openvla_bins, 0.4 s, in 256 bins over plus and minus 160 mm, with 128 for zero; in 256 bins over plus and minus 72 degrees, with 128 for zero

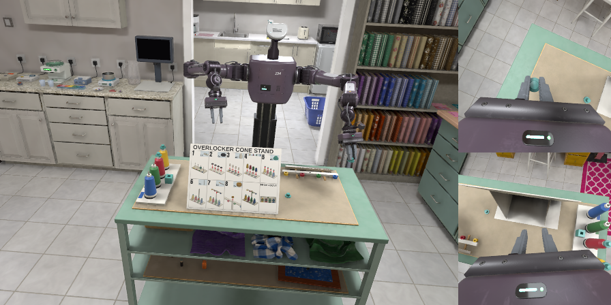R -60 -161 1713, 9 99 -12, -98 6 -20, 30. L 608 25 1657, 10 100 -3, -96 9 -26, 17. Base. Camera 1808, 4 -89 -46

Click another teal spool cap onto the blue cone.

128 128 128 128 128 128 70 129 119 116 128 133 131 24 128 128 128
